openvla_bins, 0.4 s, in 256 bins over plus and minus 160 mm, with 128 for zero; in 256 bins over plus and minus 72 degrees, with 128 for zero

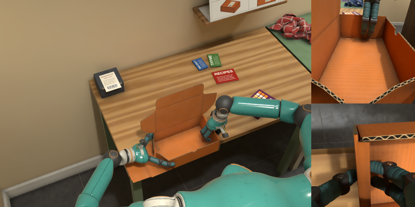R 243 143 1610, -10 60 80, -91 27 -32, 12, tips 0 -14 143, 12 14 144, -12 17 144. L 37 190 1545, 89 -12 45, 39 71 -59, 126, tips 0 82 141, 12 -89 136, -12 -88 137. Base. Camera 1364, -2 -64 -77

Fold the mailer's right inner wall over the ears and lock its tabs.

132 125 127 123 120 134 0 128 133 126 128 123 126 128 123 126 128 128 128 128 128 128 255 128 128 128 128 128 128 128 128 128 128 128 128
